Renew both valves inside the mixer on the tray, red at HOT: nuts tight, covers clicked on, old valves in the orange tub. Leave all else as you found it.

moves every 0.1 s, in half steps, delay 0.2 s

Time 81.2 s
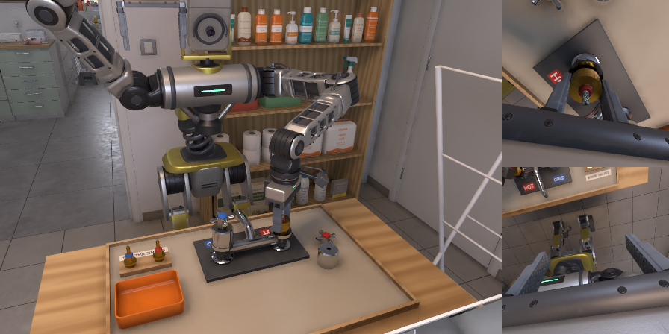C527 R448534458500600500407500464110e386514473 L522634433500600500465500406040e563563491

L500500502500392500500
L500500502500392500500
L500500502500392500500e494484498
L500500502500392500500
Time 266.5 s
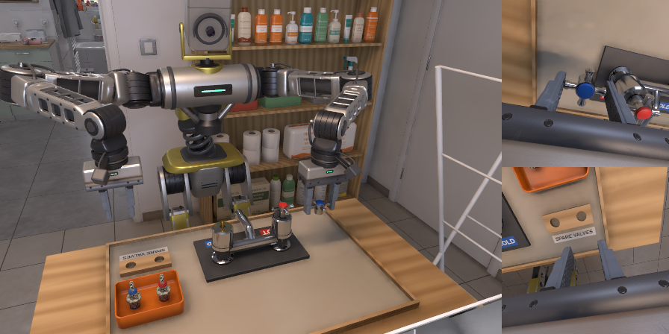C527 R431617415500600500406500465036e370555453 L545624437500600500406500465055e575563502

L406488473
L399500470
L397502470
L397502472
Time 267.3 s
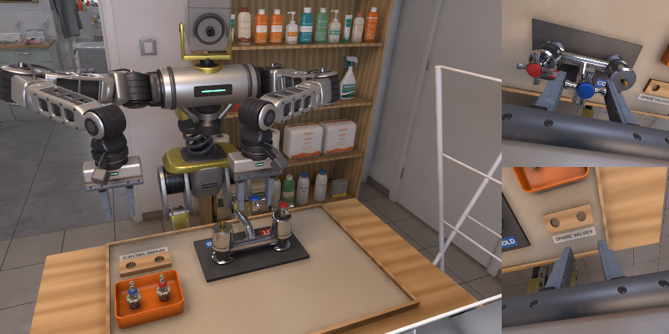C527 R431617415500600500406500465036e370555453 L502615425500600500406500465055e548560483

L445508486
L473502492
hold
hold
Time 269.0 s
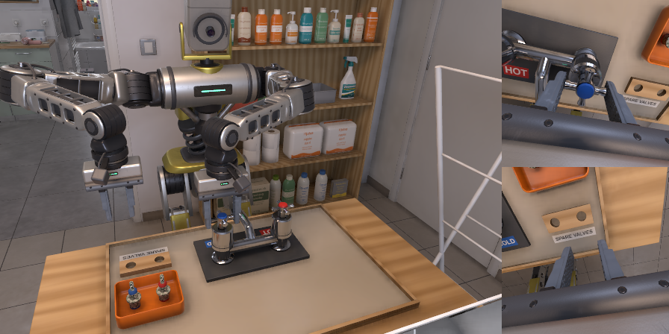C527 R431617415500600500406500465036e370555453 L487624420500600500406500465055e531564477

R500500500500500500540
R500500500500500500540
R500500500500500500540
R500500500500500500540
R500500500500500500540
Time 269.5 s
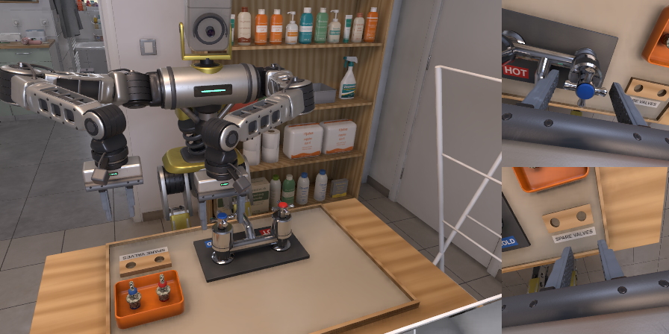C527 R431617415500600500406500465036e370555453 L487624420500600500406500465074e531565477

R500500500500500500534
hold
hold
L500490500
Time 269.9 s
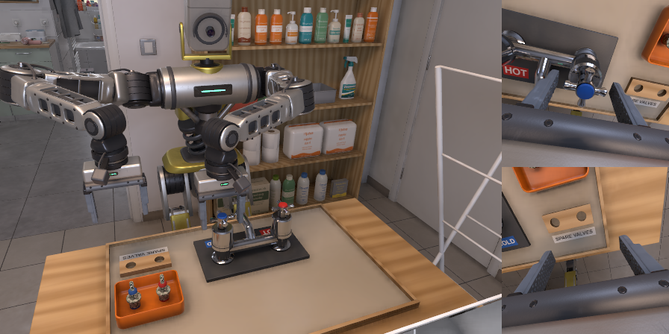C527 R431617415500600500406500465109e370555453 L487624420500600500406500465074e531565477

L500470500
L505448510500500500506
L514434527
L526438548502500500512
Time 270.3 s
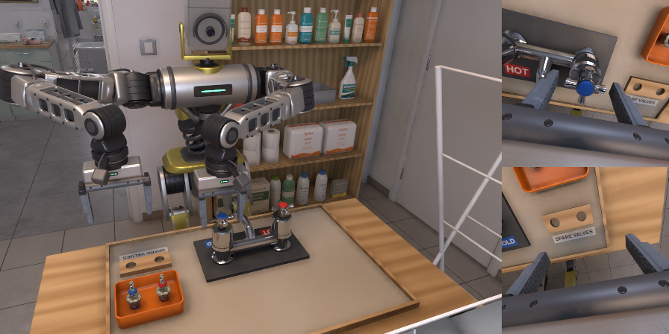C527 R431617415500600500406500465110e370555453 L487622420500600500406500465074e531563478

L535452567
L540464579500500500512
L543468583
L538474571502500500506
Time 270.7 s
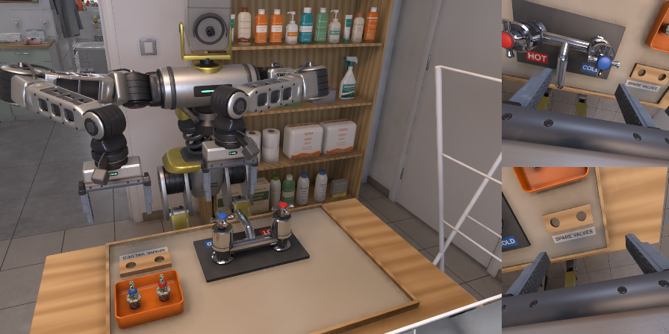C527 R431617415500600500406500465110e370555453 L492609430500600500406500465092e542555482

L528482554
L517488533
L507496513
hold
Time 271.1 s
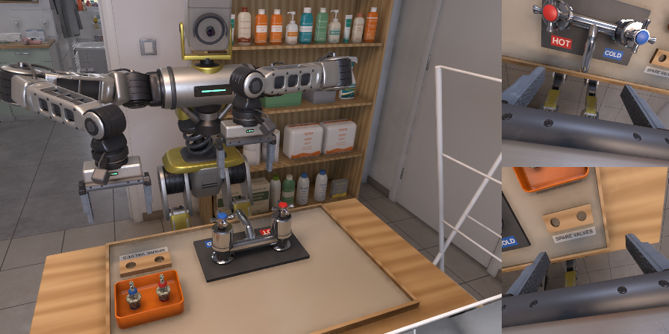C527 R431617415500600500406500465110e370555453 L499603444500600500406500465110e557551490

hold
hold
hold
hold
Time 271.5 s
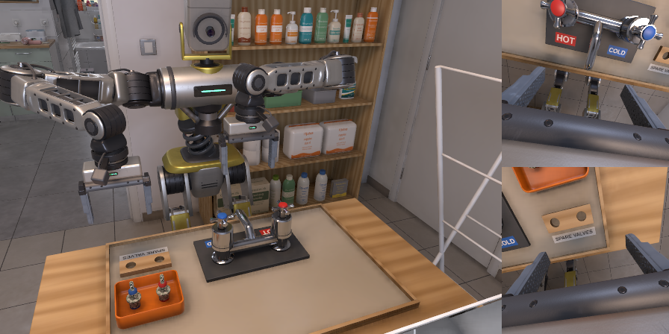C527 R431617415500600500406500465110e370555453 L501602447500600500406500465110e558551491

hold
hold
hold
hold
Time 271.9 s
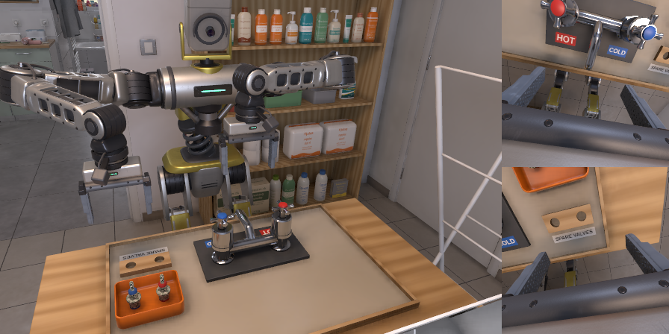C527 R431617415500600500406500465110e370555453 L501602447500600500406500465110e558551491

hold
hold
hold
hold
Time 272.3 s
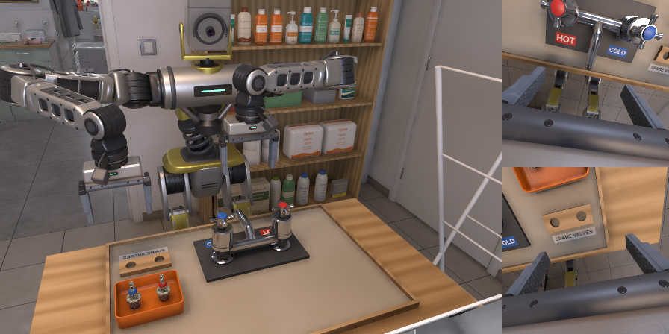C527 R431617415500600500406500465110e370555453 L501602447500600500406500465110e558551491

done
